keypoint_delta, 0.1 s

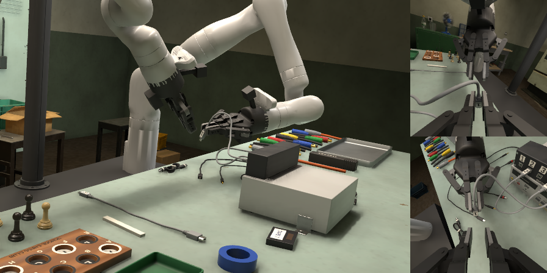R -22 187 1120, 45 76 47, 47 25 -85, 21. L 41 206 1171, -84 17 -52, -55 -25 80, 10. Camera 340, 2 19 98, 99 -11 0

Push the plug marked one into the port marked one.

R489483505513512474498511467 L515472490501531517488526532
